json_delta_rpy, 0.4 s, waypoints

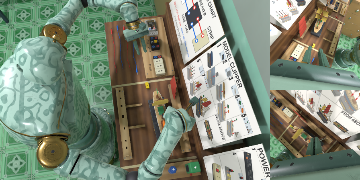R 564 -147 294, 25 32 -91, 80 -60 1, 3. L 457 215 237, 17 -64 -75, -97 -25 -1, 24. Base. Camera 372 -375 1225, 2 37 -93, 99 -14 -3

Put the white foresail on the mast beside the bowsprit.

{"right": {"position": {"x": -16.0, "y": -24.8, "z": 14.9}, "rotation": {"roll": -0.1, "pitch": 0.2, "yaw": 25.6}, "grip": 0.00}, "left": {"position": {"x": 0.0, "y": 0.1, "z": 0.1}}, "base": {"forward": 0.1, "left": -0.2, "turn_left": 0.0}}
